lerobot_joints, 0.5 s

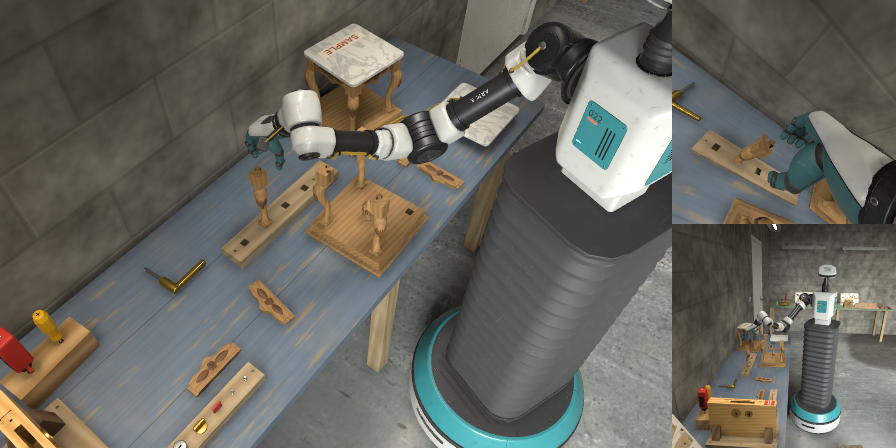R joints 34 24 83 -13 -99 55, 515 -490 284, -1 -2 -100, 35 -94 1, 53, tips 15 13 124, 21 81 126, 4 81 126, -13 82 122, -28 84 109. Torso joints 457. Base. Camera 886 412 1268, -32 -52 -79, -85 53 0
{"j1.pos": 33.9, "j2.pos": 23.6, "j3.pos": 82.9, "j4.pos": -13.1, "j5.pos": -99.1, "j6.pos": 54.7, "grip.pos": 56, "thumb_x.pos": 14.8, "thumb_y.pos": 12.8, "thumb_z.pos": 124.4, "index_x.pos": 21.2, "index_y.pos": 81.0, "index_z.pos": 125.6, "middle_x.pos": 3.8, "middle_y.pos": 81.4, "middle_z.pos": 125.6, "ring_x.pos": -12.6, "ring_y.pos": 81.7, "ring_z.pos": 122.0, "little_x.pos": -28.0, "little_y.pos": 83.6, "little_z.pos": 109.0, "t1.pos": 457.2, "forward.pos": 0.0, "left.pos": 0.0, "turn_left.pos": 0.0}

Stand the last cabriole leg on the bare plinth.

{"j1.pos": 39.6, "j2.pos": 23.9, "j3.pos": 73.6, "j4.pos": -12.5, "j5.pos": -94.5, "j6.pos": 53.9, "grip.pos": 56, "thumb_x.pos": 14.9, "thumb_y.pos": 12.6, "thumb_z.pos": 124.4, "index_x.pos": 21.1, "index_y.pos": 80.7, "index_z.pos": 125.6, "middle_x.pos": 3.8, "middle_y.pos": 81.5, "middle_z.pos": 125.6, "ring_x.pos": -12.5, "ring_y.pos": 81.1, "ring_z.pos": 122.1, "little_x.pos": -28.0, "little_y.pos": 83.8, "little_z.pos": 109.0, "t1.pos": 457.2, "forward.pos": 0.1, "left.pos": -0.1, "turn_left.pos": 0.0}
